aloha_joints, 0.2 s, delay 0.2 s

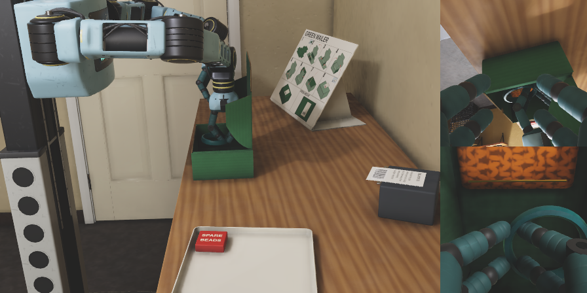R joints 89 6 -108 86 -90 72 79, 424 42 60, 0 -1 -100, -100 -1 0, 4, tips 19 -10 130, 19 10 130, -19 10 131, -19 -10 130. L joints 77 80 -88 119 -68 60 16, 398 204 140, 1 -58 -82, 97 -20 15, 40, tips 19 28 131, 19 -28 131, -19 -28 131, -19 28 131. Torso joints 719. Base. Camera 460 -1335 534, -4 94 -34, 100 2 -5
[1.342, 1.393, -1.541, 2.082, -1.181, 1.052, 0.275, 0.35, 0.019, 0.028, 0.131, 0.019, -0.028, 0.131, -0.019, -0.028, 0.131, -0.019, 0.028, 0.131, 1.557, 0.105, -1.883, 1.505, -1.563, 1.262, 1.386, 0.03, 0.019, -0.010, 0.130, 0.019, 0.010, 0.130, -0.019, 0.010, 0.131, -0.019, -0.010, 0.130, 0.719, 0.000, 0.000, 0.000]

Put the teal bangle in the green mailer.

[1.344, 1.394, -1.540, 2.084, -1.178, 1.052, 0.274, 0.36, 0.019, 0.028, 0.131, 0.019, -0.028, 0.131, -0.019, -0.028, 0.131, -0.019, 0.028, 0.131, 1.495, 0.073, -1.945, 1.446, -1.607, 1.183, 1.380, 0.00, 0.018, 0.000, 0.126, 0.020, -0.005, 0.123, -0.018, -0.009, 0.121, -0.018, 0.008, 0.121, 0.718, 0.000, 0.000, 0.000]
